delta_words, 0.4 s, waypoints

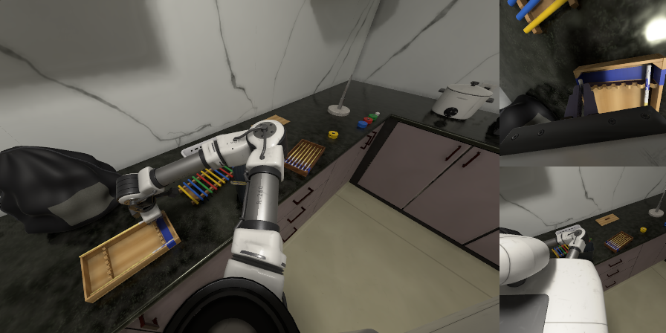R -348 542 330, -22 94 26, 60 34 -72, 6. Base. Head -14 43. Camera 1478, 0 68 73, 100 0 0

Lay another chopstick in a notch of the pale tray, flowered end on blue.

R left 2 down 22 away 2 tipaway 0 close 6 B500500500
